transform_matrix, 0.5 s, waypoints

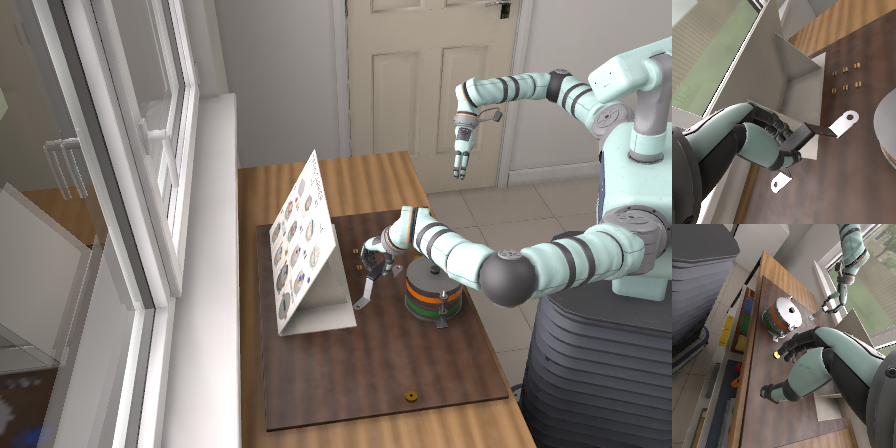R 429 -224 1015, 1 0 -100, 8 100 0, 48, tips 13 9 105, 20 69 106, 5 69 105. L 553 208 994, 0 0 -100, -93 36 0, 17, tips 13 -24 105, 20 -54 105, 6 -54 105. Base. Camera 280 1259 1954, 26 -75 -61, -95 -30 -4
right matrix: -0.997 0.083 0.005 0.429 0.083 0.997 0.002 -0.224 -0.005 0.003 -1.000 1.015; gripper: 0.048; thumb: 0.013 0.009 0.105; index: 0.020 0.069 0.106; middle: 0.005 0.069 0.105
left matrix: -0.361 -0.933 0.004 0.553 -0.933 0.361 0.005 0.208 -0.006 -0.002 -1.000 0.994; gripper: 0.017; thumb: 0.013 -0.024 0.105; index: 0.020 -0.054 0.105; middle: 0.006 -0.054 0.105
base: 0.000 0.000 0.000

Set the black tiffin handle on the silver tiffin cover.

right matrix: -0.996 0.083 0.006 0.429 0.083 0.997 0.002 -0.225 -0.006 0.003 -1.000 1.015; middle: 0.005 0.070 0.106
left matrix: 0.208 -0.978 -0.002 0.471 -0.978 -0.208 0.003 0.125 -0.003 0.001 -1.000 1.024; gripper: 0.002; thumb: 0.014 -0.038 0.101; index: 0.019 -0.047 0.103; middle: 0.005 -0.047 0.103
base: 0.000 0.000 -0.001
